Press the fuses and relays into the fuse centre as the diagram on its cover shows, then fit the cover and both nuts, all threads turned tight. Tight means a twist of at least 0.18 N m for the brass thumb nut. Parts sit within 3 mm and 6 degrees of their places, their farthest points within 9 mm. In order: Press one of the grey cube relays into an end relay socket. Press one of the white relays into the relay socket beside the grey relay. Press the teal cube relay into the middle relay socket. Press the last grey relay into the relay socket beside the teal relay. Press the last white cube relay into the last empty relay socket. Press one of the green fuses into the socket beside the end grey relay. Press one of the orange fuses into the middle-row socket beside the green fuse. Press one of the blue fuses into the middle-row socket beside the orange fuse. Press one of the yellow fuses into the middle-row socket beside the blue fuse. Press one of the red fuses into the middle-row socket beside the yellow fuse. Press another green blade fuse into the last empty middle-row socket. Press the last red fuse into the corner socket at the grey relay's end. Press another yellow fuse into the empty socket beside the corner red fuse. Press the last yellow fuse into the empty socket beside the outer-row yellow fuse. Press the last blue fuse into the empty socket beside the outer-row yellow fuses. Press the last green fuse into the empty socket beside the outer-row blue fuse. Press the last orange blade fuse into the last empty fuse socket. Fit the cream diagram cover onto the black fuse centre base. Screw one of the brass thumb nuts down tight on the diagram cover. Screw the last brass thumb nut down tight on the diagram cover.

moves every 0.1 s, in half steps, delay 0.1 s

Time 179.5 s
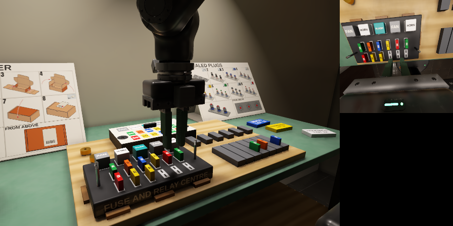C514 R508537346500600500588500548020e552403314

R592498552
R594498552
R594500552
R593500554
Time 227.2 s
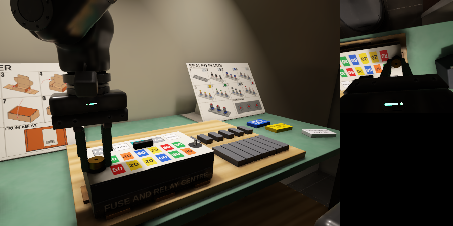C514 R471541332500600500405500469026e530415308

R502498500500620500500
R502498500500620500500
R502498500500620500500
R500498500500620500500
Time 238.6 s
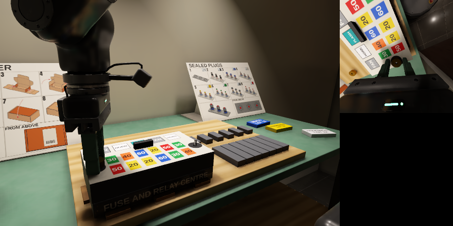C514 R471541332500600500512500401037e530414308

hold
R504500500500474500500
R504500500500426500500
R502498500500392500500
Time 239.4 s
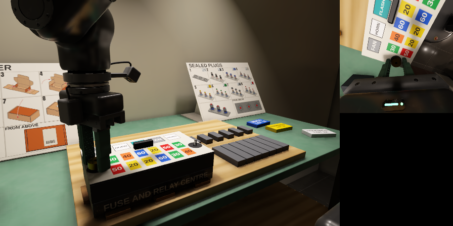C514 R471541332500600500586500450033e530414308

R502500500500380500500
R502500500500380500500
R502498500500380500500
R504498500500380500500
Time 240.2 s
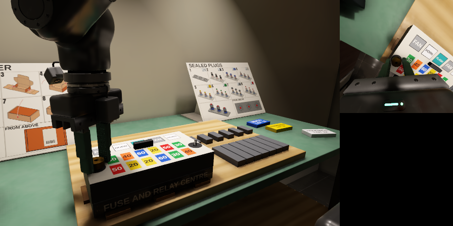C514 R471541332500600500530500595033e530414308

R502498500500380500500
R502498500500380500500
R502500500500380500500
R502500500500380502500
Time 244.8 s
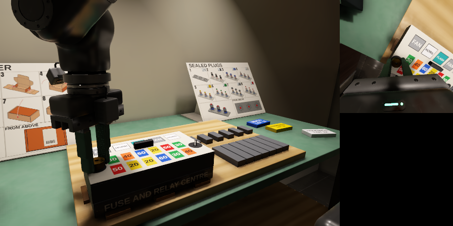C514 R471541332500600500554500584027e530415308

R504498500500620500500
R504498498500620500500
R502498498500620500500
R502498498500620500500
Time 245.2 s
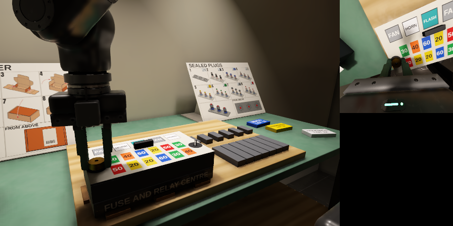C514 R471541332500600500599500510027e530415308

R502498498500620500500
R502498498500620500500
R500498500500620500500
R500498500500620500500
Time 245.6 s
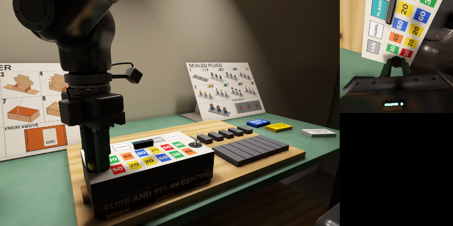C514 R471541332500600500570500429027e530415308

R500498500500594500500
R500498500500546500500
hold
hold
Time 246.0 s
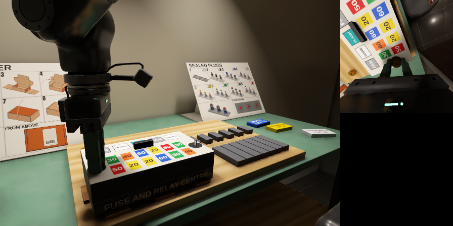C514 R471541332500600500513500401027e530415308

R500498500500500500510
R500498500500500500506
hold
hold
R502498500
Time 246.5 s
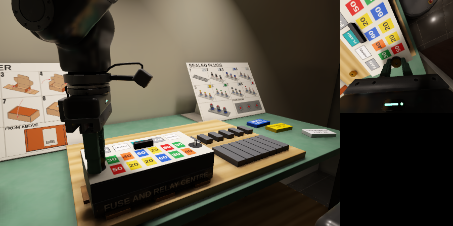C514 R471541332500600500511500401037e530415308

hold
R504498500500492500500
R502498500500452500500
R502498500500410500500
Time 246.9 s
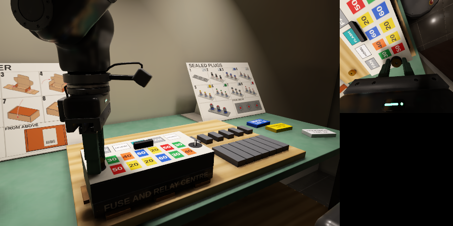C514 R471541332500600500518500402033e530415308

R502498500500390500500
R502498500498386500500
R502498500498386500500
R502500500500388500500
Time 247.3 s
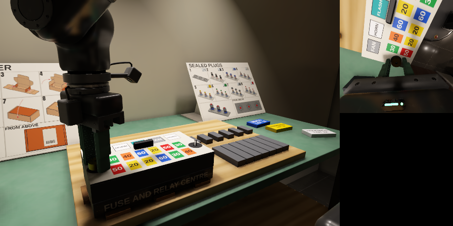C514 R471541332500600500584500446033e530415308

R502500500500388500500
R502498500500386500500
R502498500500386500500
R504498500500386500500
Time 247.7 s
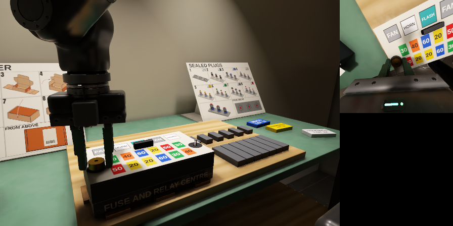C514 R471541332500600500596500527033e530415308

R502498500500386500500
R502498500500386500500
R502500500500386500500
R502500500500394500500
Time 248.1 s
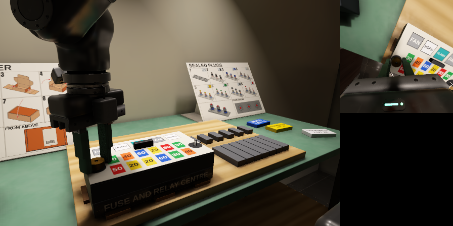C514 R471541332500600500543500590033e530415308

R502498500500434500500
R502498500500476500500
hold
hold
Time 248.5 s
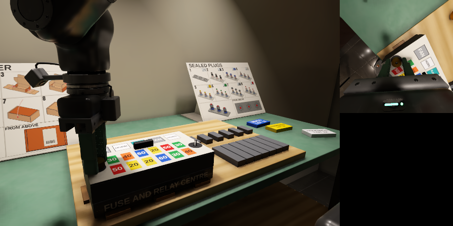C514 R471541332500600500504500600033e530415308

R502498500500502500467
hold
hold
hold
hold
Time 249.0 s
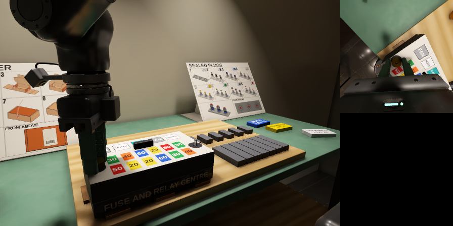C514 R471541332500600500505500600027e530415308

hold
R502498500500506500500
R502498500500544500500
R502498500500586500500
R502498500500606500500
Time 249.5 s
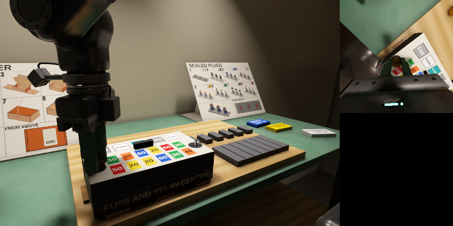C514 R471541332500600500518500598026e530415308

R502498500500608500500
R502498500500608500500
R502498500500608500500
R502498500500610500500
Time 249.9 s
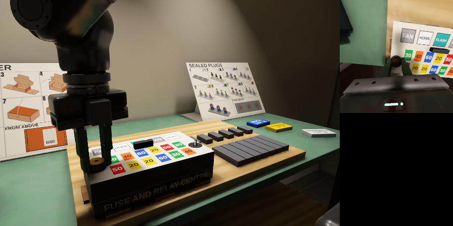C514 R471541332500600500583500556026e530415308

R502498500500610500500
R502498500500608500500
R502498500500604500500
R502498500502588500500
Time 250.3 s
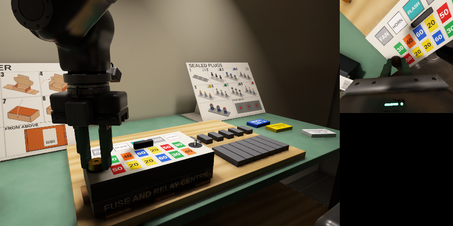C514 R471541332500600500598500478026e530415308

R502498500502570500500
R502498500500562500500
R502498500500558500500
R502498500500538500500
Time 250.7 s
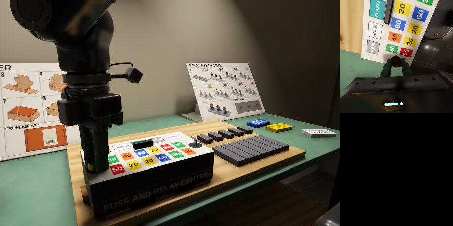C514 R471541332500600500567500426027e530415308

hold
hold
R504498500500504502515
hold
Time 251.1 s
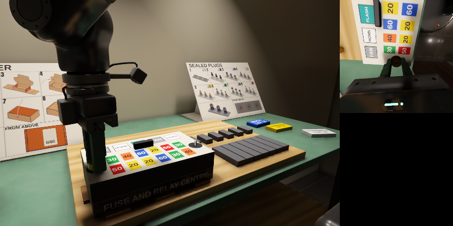C514 R471541332500600500560500420027e530415308

R504498500500504500500
hold
hold
hold
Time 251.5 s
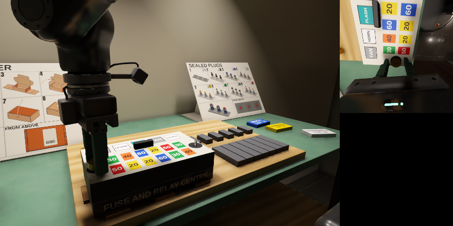C514 R471541332500600500558500419042e530415308

R502494500
R502476502
R497458508500492500500
R482468536500452500500
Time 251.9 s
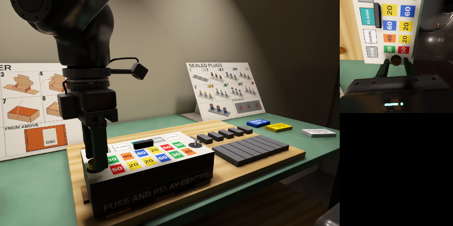C514 R471538332500600500559500419042e531414308

R465488568500410500500
R457500583500392500500
R455500586500388500500
R457500583500386500500
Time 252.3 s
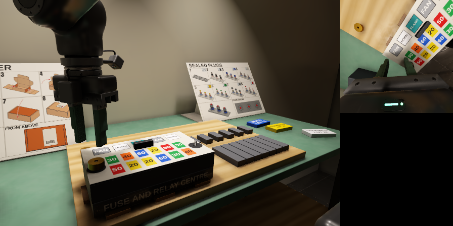C514 R463535347500600500596500471042e529416314

R457502583500386500500
R457506583500386500500
R457512583500386502500
R459520581500386502500
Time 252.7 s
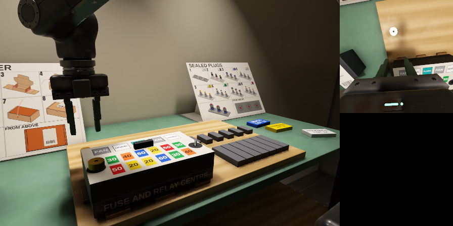C514 R453536365501600500585500553042e521425324

R462530575500386500500
R474542553502386500500
R485546532500394502500
R495534513500434502500
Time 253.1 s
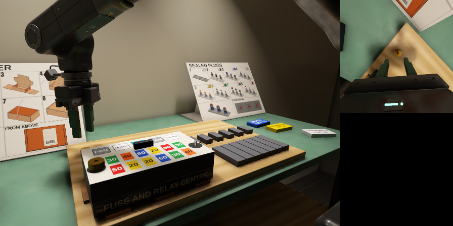C514 R446544379501600500517500599042e513437334

R500520504502476502500
R502508498
hold
R502498500
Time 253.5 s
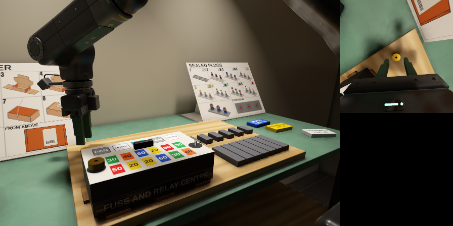C514 R446548380500600500497500600042e511441335

hold
R502502500
R502526500
R502548498
R502542498
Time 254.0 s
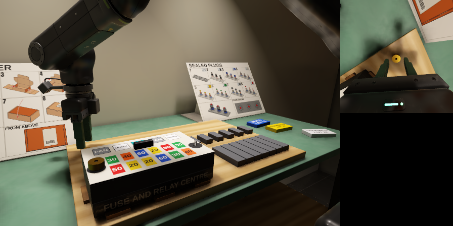C514 R446552380500600500497500600042e510442335

R502522500
R502506500
hold
hold
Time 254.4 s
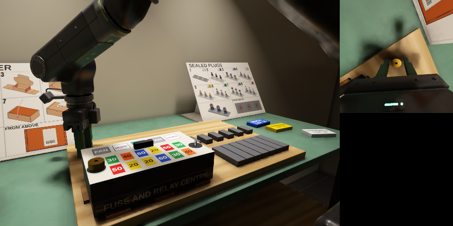C514 R445557380500600500498500600042e508446336

hold
R504498500500500500460
R504498500500500500460
R502498500500500500460
hold
R502498500500500500471
hold
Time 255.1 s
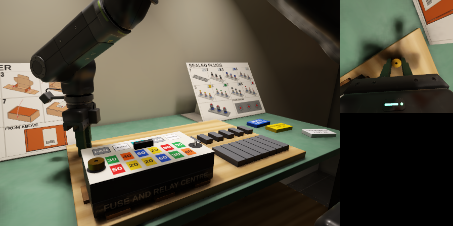C514 R445557380500600500498500600027e508446336

R504482500
R504454498
R515430494500482500500
R533418490500450500500
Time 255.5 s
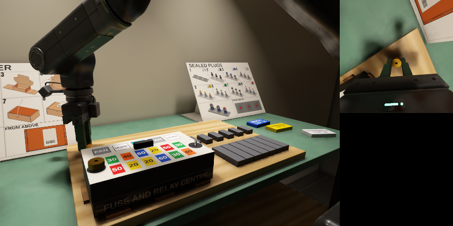C514 R446551380500600500496500600027e509443336

R555424484498426500500
R574438478498418500500
R586456474500418500500
R592468474500420500500
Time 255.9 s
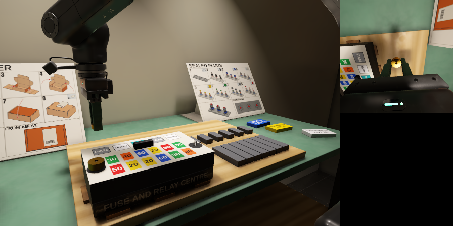C514 R461536375500600500439500579027e523425331

R596478473500420500500
R597484471500418500500
R597488471500418498500
R595492471500418498500
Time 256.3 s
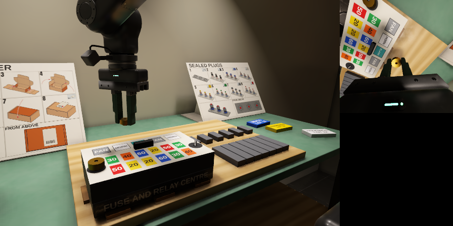C514 R479533370499600500407500537027e534416327

R595496471500418500500
R597498469500420500500
R597498471500420500500
R597498471500418500500
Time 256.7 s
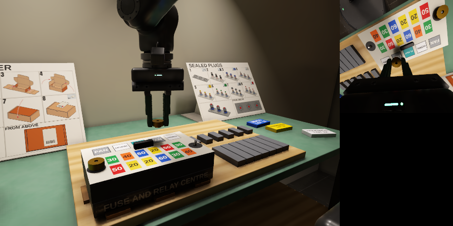C514 R499532363500600500403500477027e546407323

R590498474500418500500
R574498478500418500500
R549500485500436498500
R523504493500470498500
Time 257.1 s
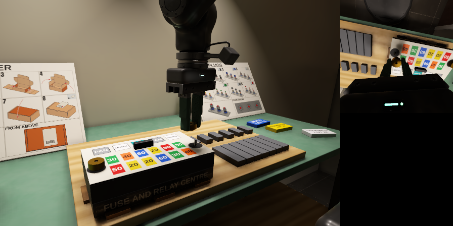C514 R516532358500600500432500426027e558401319

R508506499
R502504500500500500500
hold
hold
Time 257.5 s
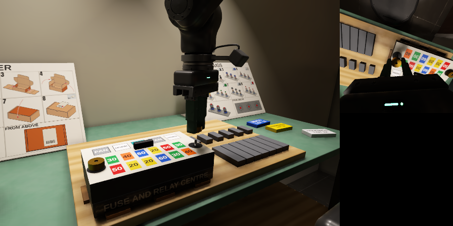C514 R518533357500600500438500422027e558401318

R502498500
R502504500
R504514498
R504518496
R502512498
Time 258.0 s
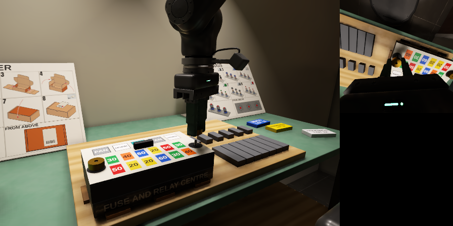C514 R518535357500600500438500422027e557401319

hold
hold
hold
R500506500
R500514500
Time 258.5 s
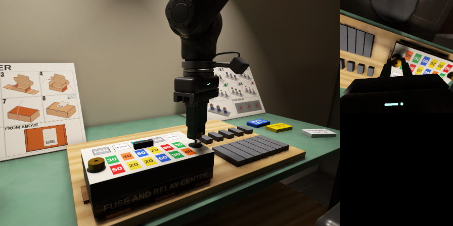C514 R518537357500600500438500422027e556402320

R502518500
R502518500
R502512500
hold
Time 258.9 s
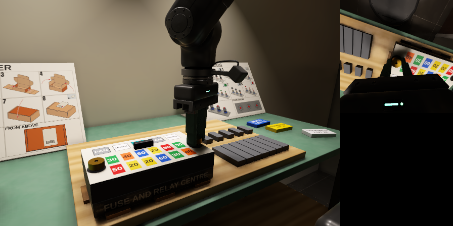C514 R518540357500600500438500422027e553404321

hold
R502504500500550500500
R502504500500600500500
R502504500500620500500
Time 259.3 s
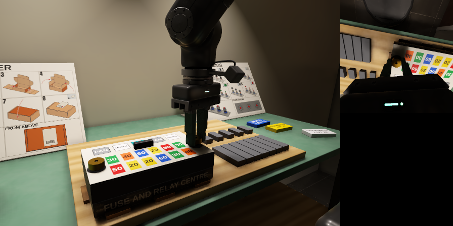C514 R518540357500600500421500439026e553404321

R502504500500620500500
R502504500500620500500
R502504500500622500500
R502504500500622500500
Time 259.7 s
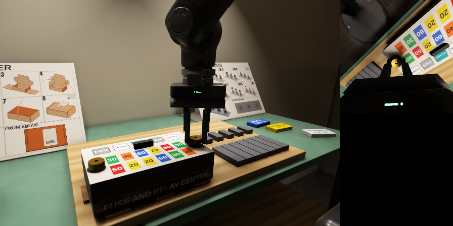C514 R518540357500600500403500523026e553404321

R502504500500622500500
R502504500500622500500
R502504500500622500500
R502504500500622500500
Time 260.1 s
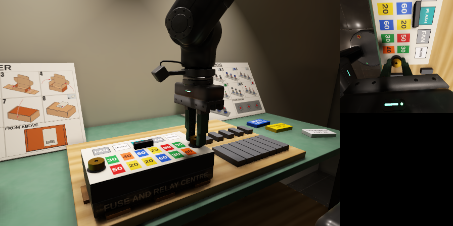C514 R518540357500600500458500591026e553404321

R502504500500620500500
R502504500500620500500
R502504500500622500500
R502504500500622500500
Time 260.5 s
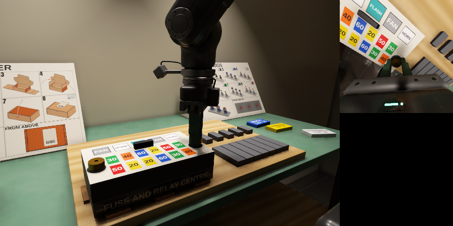C514 R518540357500600500544500590026e553404321

R502504500500622500500
R502502500500622500500
R502502500500622500500
R502502500500622500500
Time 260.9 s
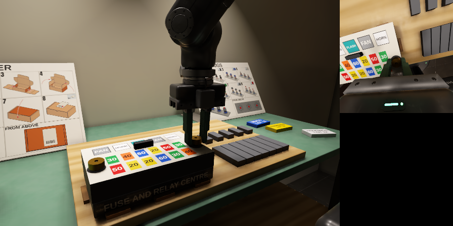C514 R518540357500600500598500521026e553404321

R502502500500622500500
R502502500500620500500
R502502500500620500500
R502502500500622500500
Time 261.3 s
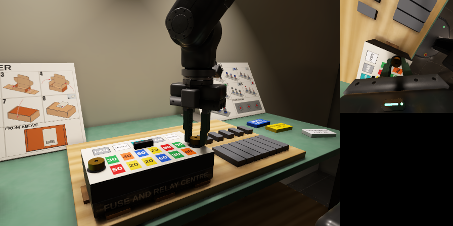C514 R518540357500600500578500437026e553404321

R502502500500622500500
R502502500500622500500
R502502500500614500500
R502502500500572500500
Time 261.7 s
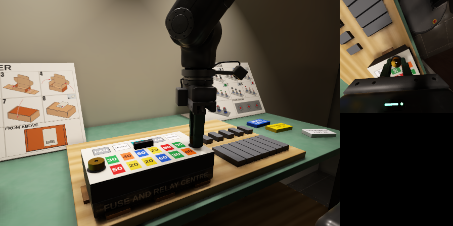C514 R518540357500600500499500400026e553404321

hold
hold
R502502500500502500500
hold
